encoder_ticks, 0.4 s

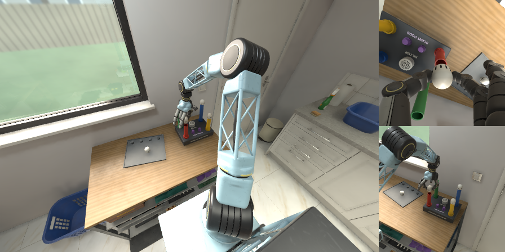R joints 38 37 34 98 -21 54 -111, 718 -136 278, -2 6 -100, -43 90 6, 36, tips 0 -31 175, 30 96 176, 0 29 177, -30 94 177. Torso joints 583. Base. Camera 14 168 939, 65 -31 -69, -43 -90 0
2476,2465,2438,3167,1812,2658,785,36,0,-31,175,30,96,176,0,29,177,-30,94,177,583,0,0,2048

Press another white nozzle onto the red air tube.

2476,2466,2437,3170,1810,2654,786,22,0,2,162,30,96,176,0,-21,152,-30,94,177,583,0,0,2048
